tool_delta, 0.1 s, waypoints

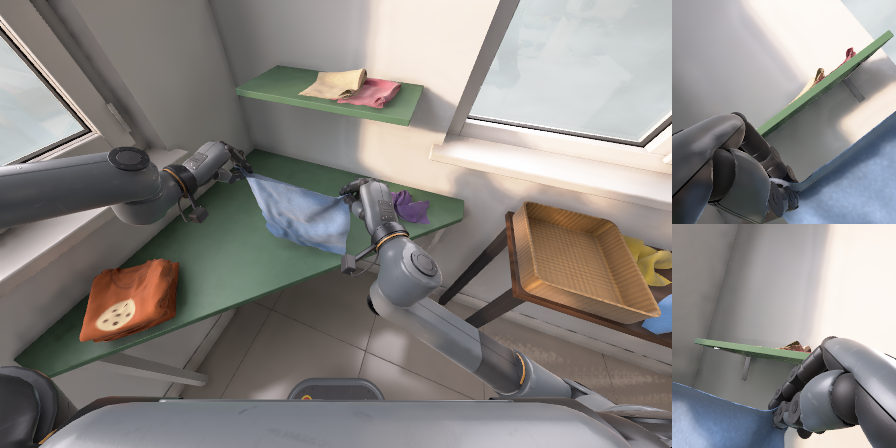R 23 338 357, -48 55 69, 16 -72 68, 0, tips 15 45 124, 24 53 125, 6 52 126, -13 48 121. L -219 337 449, 32 74 59, -33 67 -66, 0, tips 16 -39 124, 24 -49 124, 6 -48 124, -13 -47 121. Base. Head 0 50. Camera 1398, 0 77 64, 100 0 0

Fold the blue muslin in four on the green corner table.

R515503492497495505501t506531485i498481491m500488494r500501501 L494480500497505505500t505471486i498518491m500508495r499499500 B500500500 E502500
